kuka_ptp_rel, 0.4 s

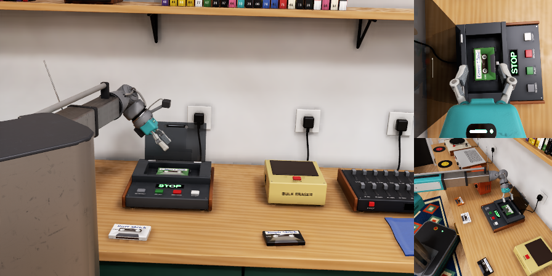R joints 58 135 139 -42 -82 -99, 360 -729 140, -48 -48 -74, -70 71 0, 54. Torso joints 582. Camera -867 256 663, 69 -65 -30, -68 -73 2

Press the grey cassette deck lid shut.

PTP_REL {A1 -2.24, A2 6.4, A3 6.3, A4 -15.43, A5 0.41, A6 4.06}
GRIP(17.3)
